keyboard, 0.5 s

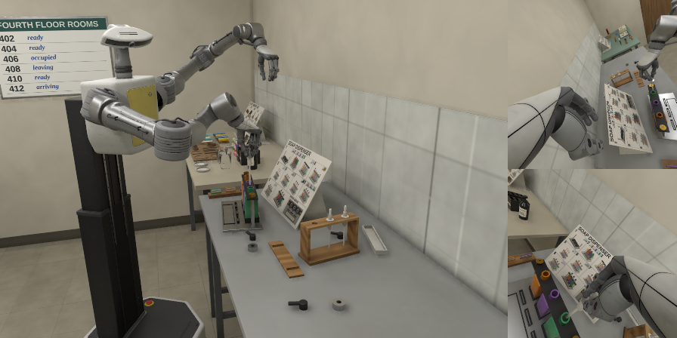R -29 402 1515, 2 100 4, 81 -4 59, 2, tips 17 39 134, 27 56 136, 6 58 135, -11 47 60. L 58 145 1884, 0 100 0, -65 0 76, 33, tips 14 -26 134, 25 -75 136, 7 -75 135, -11 -44 71. Base. Camera 1550, -1 30 96, 100 3 0

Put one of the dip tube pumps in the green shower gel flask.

R> d1 f29 e1 x2 thumb -1 0 1
